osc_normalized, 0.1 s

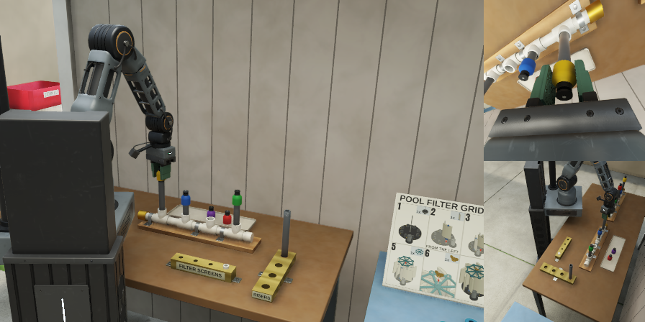R 347 -169 207, 0 -1 -100, 68 74 0, 31. Base. Camera -1204 -368 774, 95 -5 -31, -4 -100 3

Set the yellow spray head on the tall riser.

[0.002, 0.000, 0.000, 0.008, -0.002, -0.333, 0.42, 0.000, 0.000, 0.000]
